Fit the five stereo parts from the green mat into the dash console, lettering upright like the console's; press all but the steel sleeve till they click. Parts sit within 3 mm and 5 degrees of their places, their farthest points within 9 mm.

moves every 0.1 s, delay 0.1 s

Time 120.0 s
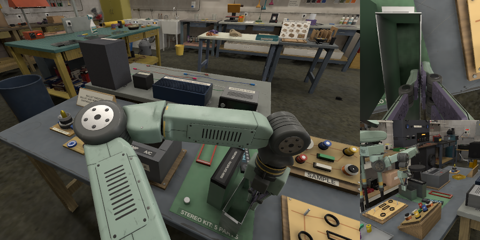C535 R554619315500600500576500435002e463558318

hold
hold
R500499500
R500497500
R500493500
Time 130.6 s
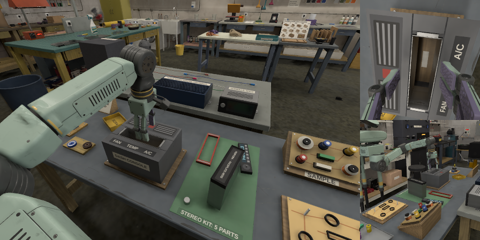C535 R474595366496599515471513405067e430558284

R524497491513486498500
R524497491513486497500
R523498491513487496500
R525498490513487495500
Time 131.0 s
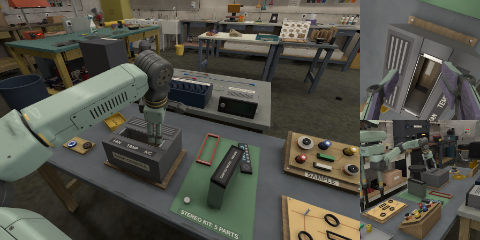C535 R484594362494594533491533406067e428555277

R525499490512487493500
R525499490512488492500
R526499490511488491500
R527499489507487489500
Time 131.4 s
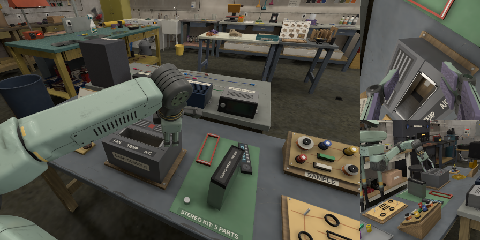C535 R494593358495587549512549414067e427554273

R528500488501487488500
R528501488495487488500
R526501489491488489500
R524501489489488491500e511504527
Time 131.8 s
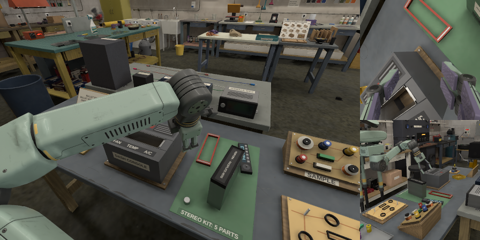C535 R506593353500588548536545418067e429553277

R524501489487488492500e513507531
R524501489487488493500e515500527
R524500489487487494500
R525500488487486495500
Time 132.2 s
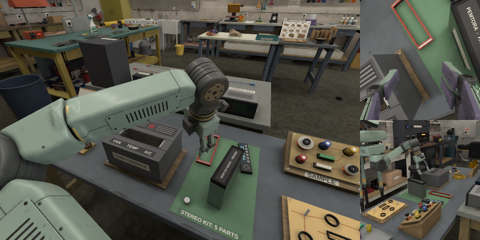C535 R517594348503595532555525420067e435553288

R525501488487486496500e520498525
R526501488488486497500e521505529
R525501489489486499500e522500525
R525501489489487500500
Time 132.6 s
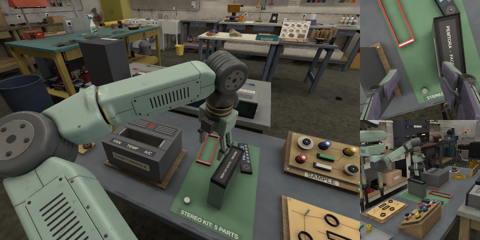C535 R528594343503599514572508431067e443552298

R523502489490489501500
R523503489492493501500
R521504490495496501500
R513506494
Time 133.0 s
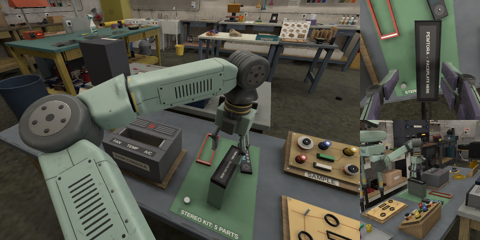C535 R537595338500600501581500441067e453548306

R504508498
hold
hold
R500500500
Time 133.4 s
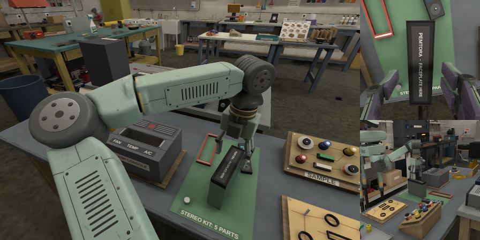C535 R540597337500600500582500442067e455548308

hold
R500501500
R501507500
R501513500500499500500
R501516500
R500515500
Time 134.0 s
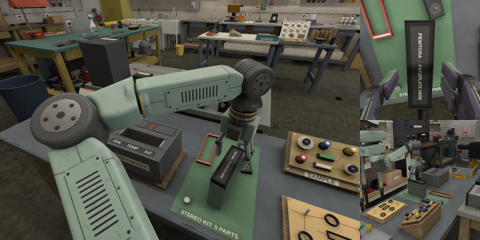C535 R540600337500600500582500442067e455549308

R500511500
R500507500
R500504500
hold
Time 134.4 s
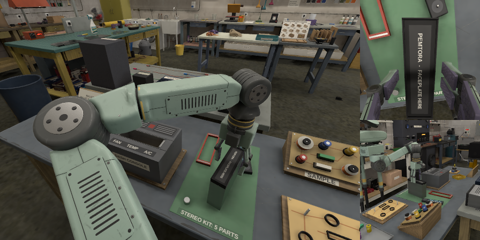C535 R540605337500600500582500443067e455551309

hold
hold
R500499500500500500467
hold
hold
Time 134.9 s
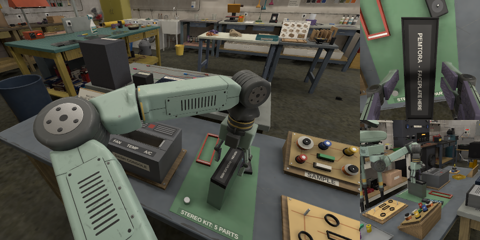C535 R540605337500600500582500443066e454551309

hold
hold
hold
hold
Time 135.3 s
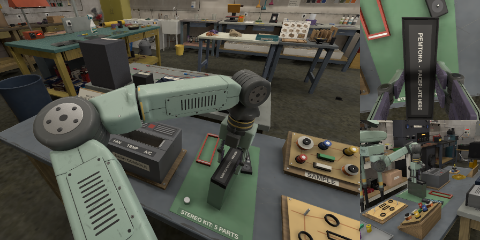C535 R540605337500600500582500443046e454551309

hold
R500496500
R500489500
R499479501500497500500
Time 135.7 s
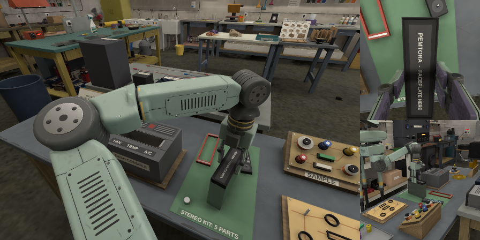C535 R540605337500600500582500443046e454551309

R498469501500493500500e502489496
R496463501500488500500e502496499
R494463502500484500500e501495498
R490466504500482500500
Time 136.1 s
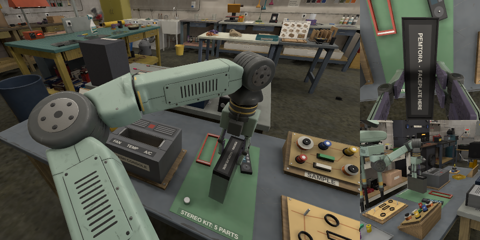C535 R539593338500600500587500451046e455548308

R487468505500482500500
R484470507500482500500
R481473509500481500500
R478476510500481500500
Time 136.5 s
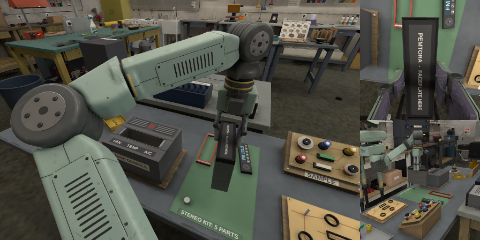C535 R534579340500600500597500476046e455542303

R475480511500481500500
R473484511500481501500e492498490
R471487512500481501500e490507496
R470490513500481500500e490506495
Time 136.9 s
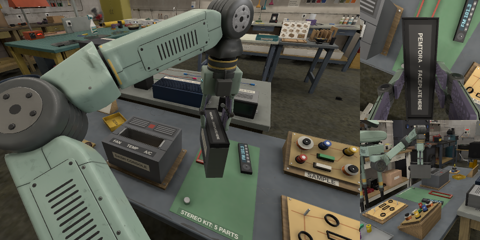C535 R523571344500600500600500505046e452538298

R469492513500481500500e490503492
R469495513501482500500e490504492
R470497513501482500500e491506495
R469499514500481501500e492507496
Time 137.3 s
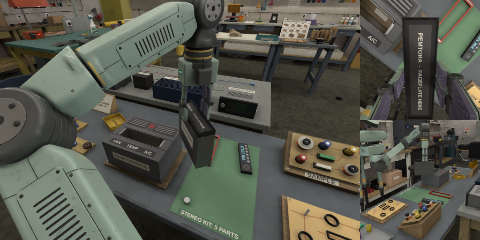C535 R510568350501600500595499532046e447541295

R469500513500481501500
R468500513500481500500
R468500513500481500500e493506496
R469501514500482500500e494507498
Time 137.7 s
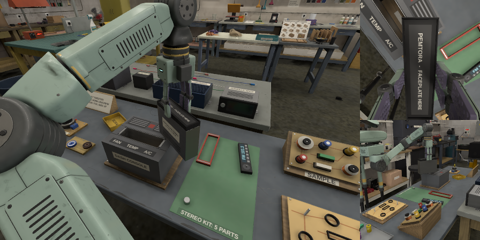C535 R497568356500600500582500557046e444543292

R470501514500482500500e495503496
R469500513500481500500
R469500512500482500500
R469501513501483501500e497505500
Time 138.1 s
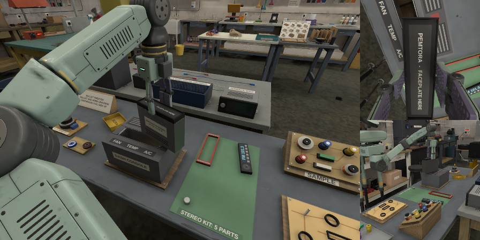C535 R483568362501600500563500578046e442545291

R469501514501484501500
R471501513500488500500
R474501511500493500500e501496498
R482503507500497501500
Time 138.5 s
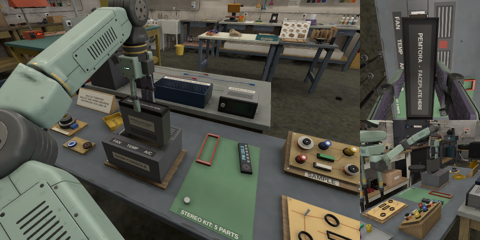C535 R470569367501600500543500590046e441546291

R491504503
R497504502
R499502501
hold
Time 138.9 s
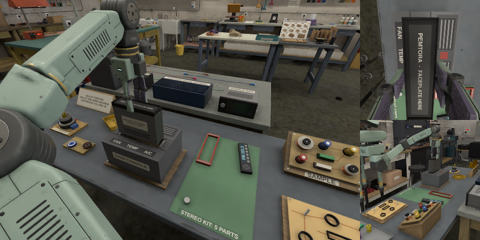C535 R465571370500600500541500591046e441546291

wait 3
R501499499
hold
R500498499
hold
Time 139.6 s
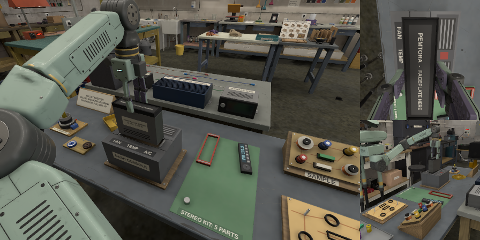C535 R465571370500600500541500591046e440546291

hold
hold
R500501500
R500503500
R500506500
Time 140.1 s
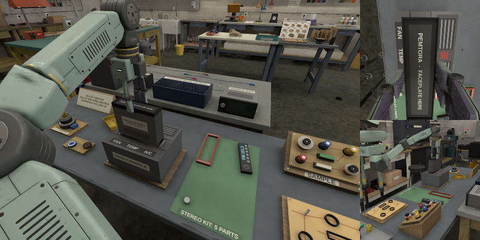C535 R465571369500600500541500591046e440546290

R500508500
R500509500
R500509500
R500511500
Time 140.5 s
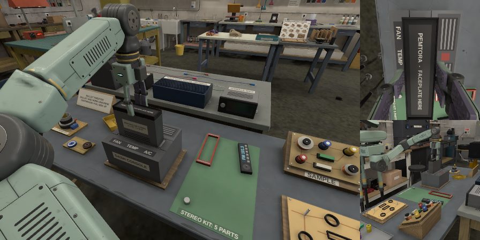C535 R465575370500600500541500591046e439548290

R500514499
R500518499
R500522500501500499500
R500525500500500499500
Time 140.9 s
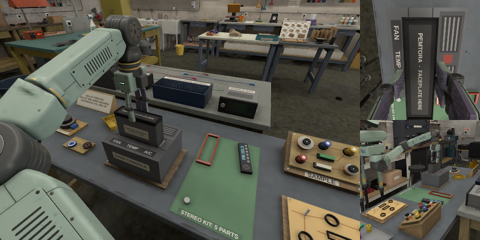C535 R465581369499600500541500591046e437551289

R500526500
R500528500
R500527500
R500522499
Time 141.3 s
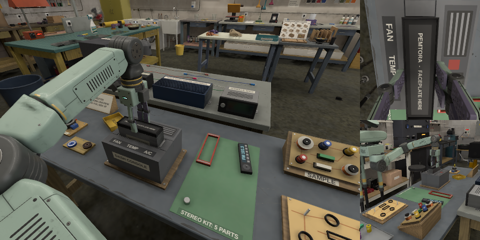C535 R465593370500600500541500591046e434556288

R500517500
R500512500
R500509500
R500508500
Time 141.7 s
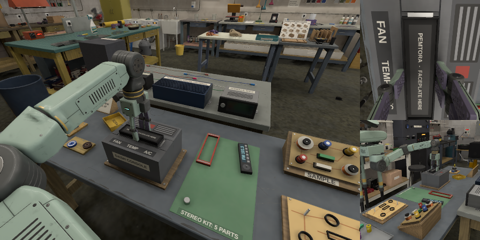C535 R465602370500600500541500591046e432560288

R501510500
R500514500
R500517500
R500518500
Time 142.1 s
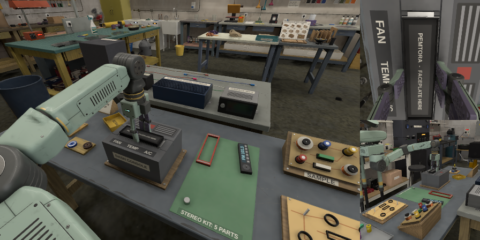C535 R465603370500600500541500591046e432561288

R500516500
R501508500
R501500500
R501499499
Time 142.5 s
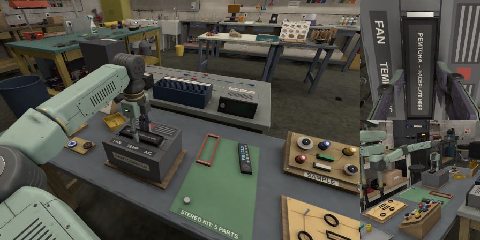C535 R465603370500600500541500591046e432561288

hold
R501498499
hold
R500499500500500500500
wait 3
R500500500500500500534
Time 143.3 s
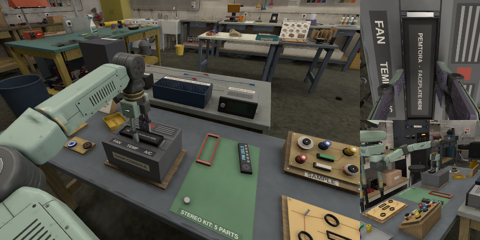C535 R465603370500600500541500591046e432560287

hold
R501499499
hold
hold
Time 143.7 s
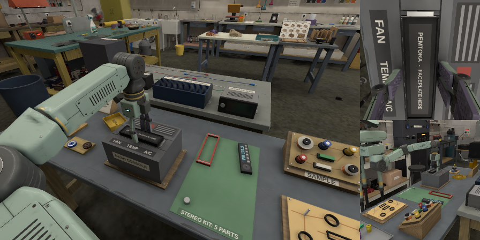C535 R465602369500600500541500591062e432560287

hold
hold
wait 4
R500494500
R500486500
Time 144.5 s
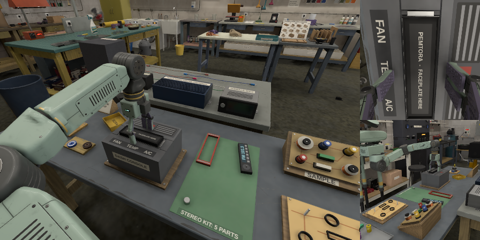C535 R465602369500600500541500591080e432560287

R508481502503502501500
R518481505507505502500
R525485507510510503500
R527490508512513504500
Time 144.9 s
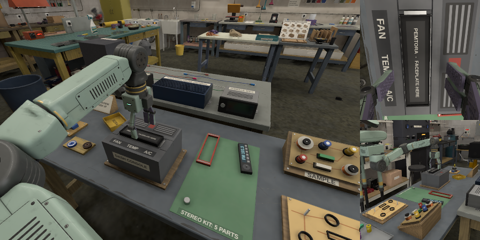C535 R469596370499600505544496590080e433557287

R527495508512514504500
R527498507512515504500
R526499507512515504500
R527499508513515505500
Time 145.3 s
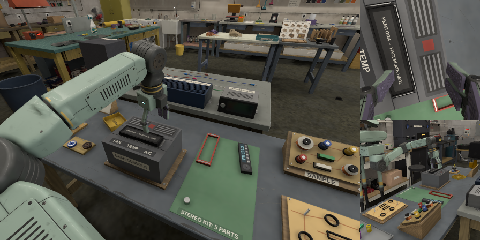C535 R480593373495597523562485577080e433555287

R527499508512514505500
R527500508512514505500
R526501507512514504500
R527501507513514505500
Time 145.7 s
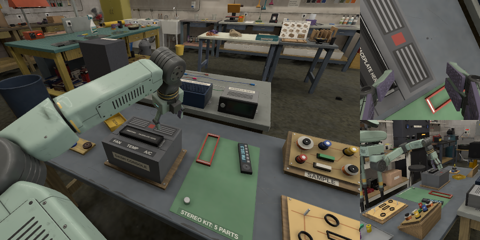C535 R492592377495591541578478558080e434556288

R528501507512515505500
R529502508510515505500
R530504508505516506500
R533507508499517507500
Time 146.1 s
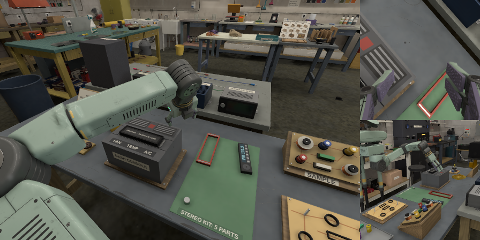C535 R504593380499582557590476536080e434557290

R531508507494515506500
R528510505490514506500
R525512505488514506500
R523514505487514506500
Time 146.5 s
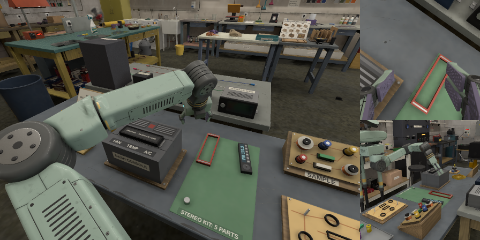C535 R517596383504586551598487515080e442557300

R522516504487514505500
R520518503488514505500
R517520503488514505500
R515522503488515505500
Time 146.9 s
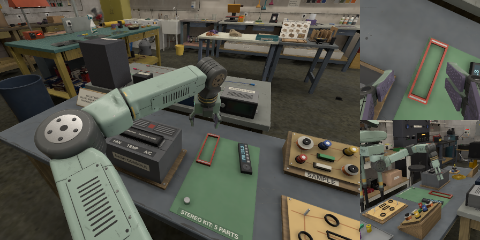C535 R526603385505594532600496496080e452558310

R513523502489514505500
R511525501488514505500
R508526501488513504500
R505526500489511502500
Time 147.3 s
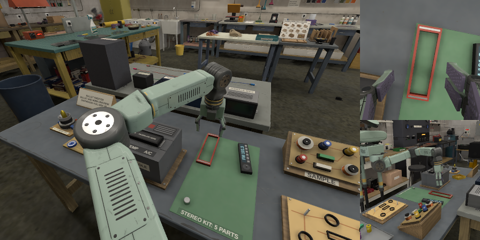C535 R532613386503599514597501475080e462563319

R503526500491508502500
R502525500494505501500
R501520500
R500514500
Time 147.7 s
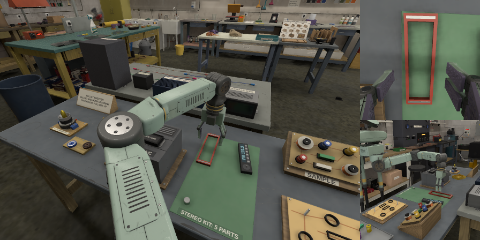C535 R534624386501600500593499462080e468569323

R500506500
R500502500
hold
hold
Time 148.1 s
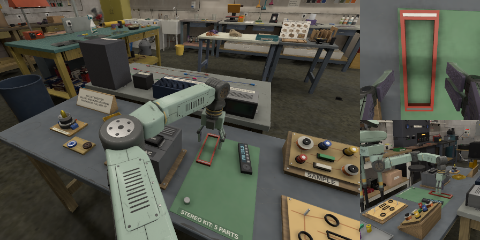C535 R534628386501600500593499462080e468571324

hold
hold
R500500501
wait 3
R499506500500500501500
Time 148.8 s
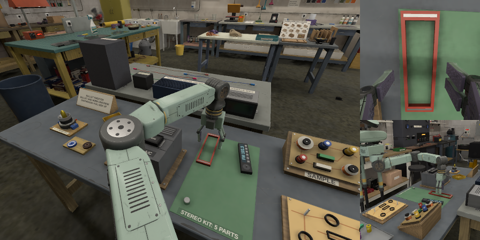C535 R534628386501600500593499462080e468571324

R499512500
R500514500500500501500
R501513500
R501510500
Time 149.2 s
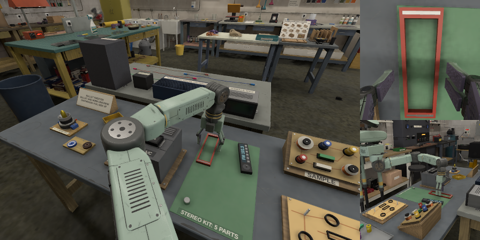C535 R534633386499600500593500462080e468572324

R500507500
hold
hold
R500500500
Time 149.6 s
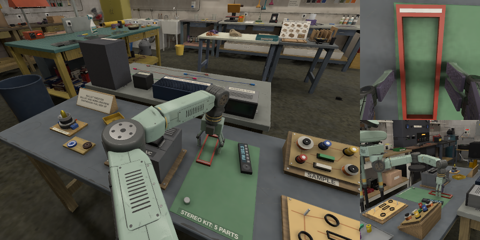C535 R534635386499600500593500462080e468574324

hold
R500500500500500500469
hold
hold
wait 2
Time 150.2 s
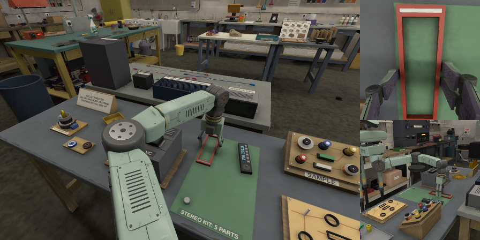C535 R534635386499600500593500462064e468574324

hold
hold
hold
R500499500
